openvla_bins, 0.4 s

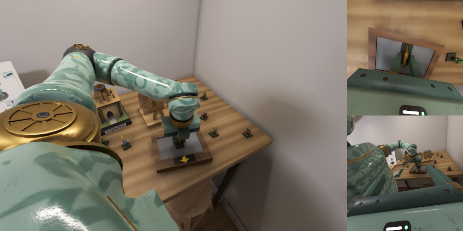R 295 161 99, -72 -42 55, 70 -40 59, 110. L 19 85 552, -3 61 79, 97 -17 16, 22. Base. Head 55 43. Camera 1330, 0 -73 -68

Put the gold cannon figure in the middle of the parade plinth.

128 128 128 128 128 128 255 128 128 128 128 127 128 85 128 128 128 128 128
